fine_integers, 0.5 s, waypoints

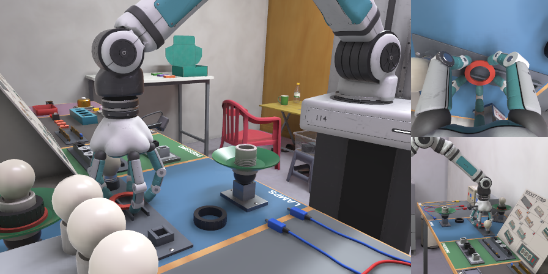R 627 -203 23, 0 0 -100, 75 66 0, 60, tips 0 -38 147, 37 -12 147, 22 31 147, -22 30 147, -35 -11 147. Camera 928 259 289, -71 -64 -28, -67 74 2
62723,-20335,2252,12962,28608,26,6010,0,-3828,14667,3655,-1210,14657,2246,3104,14659,-2207,3037,14679,-3520,-1137,14669

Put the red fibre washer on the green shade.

62684,-20313,3076,12964,28611,25,4104,0,-2255,14150,1729,-601,13936,1056,1494,13927,-993,1414,13963,-1695,-526,13954
